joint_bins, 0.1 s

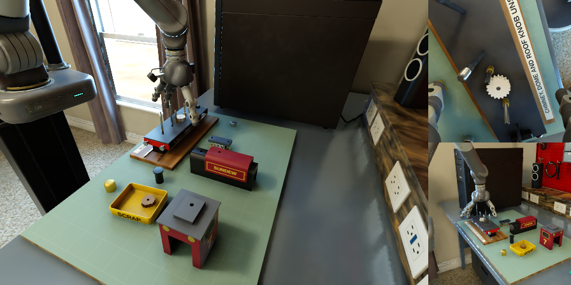R joints -11 25 27 115 -30 51 -129, 456 271 111, 0 0 -100, -96 29 0, 152, tips 0 -88 177, 30 124 157, 0 90 179, -30 125 157. Torso joints 772. Base. Camera 938 -273 456, -44 71 -55, 84 54 2

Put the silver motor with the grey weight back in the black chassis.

128 128 128 128 128 128 128 255 128 130 128 128 128 128 128 127 128 128 128 128 128 128 128 128
